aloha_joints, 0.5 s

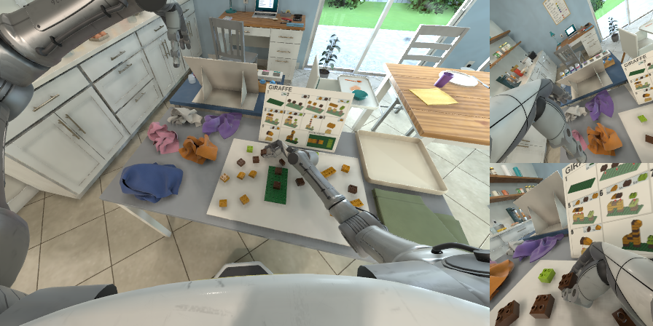R joints 20 22 -22 79 57 -31 33, 706 -148 27, 13 81 -57, 99 -16 0, 14, tips 15 29 134, 16 71 135, 7 48 68, -12 46 60. L joints 82 51 -50 109 64 -97 68, 688 141 515, 0 0 -100, -100 0 0, 104, tips 9 10 133, 25 -112 135, 6 -113 135, -11 -113 131. Torso joints 794. Base. Camera 130 -5 724, 59 -4 -81, -6 -100 0
[1.431, 0.892, -0.873, 1.896, 1.116, -1.698, 1.183, 1.00, 0.009, 0.010, 0.133, 0.025, -0.112, 0.135, 0.006, -0.113, 0.135, -0.011, -0.113, 0.131, 0.347, 0.381, -0.388, 1.380, 0.993, -0.542, 0.584, 0.14, 0.015, 0.029, 0.134, 0.016, 0.071, 0.135, 0.007, 0.048, 0.068, -0.012, 0.046, 0.060, 0.794, 0.000, 0.000, 0.000]

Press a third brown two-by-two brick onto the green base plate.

[1.431, 0.891, -0.873, 1.895, 1.116, -1.697, 1.182, 1.00, 0.009, 0.010, 0.133, 0.025, -0.112, 0.135, 0.006, -0.113, 0.135, -0.011, -0.113, 0.131, 0.348, 0.378, -0.388, 1.379, 0.989, -0.543, 0.587, 0.00, 0.017, 0.046, 0.129, 0.019, 0.055, 0.131, 0.007, 0.048, 0.068, -0.012, 0.046, 0.060, 0.794, 0.000, 0.000, 0.000]
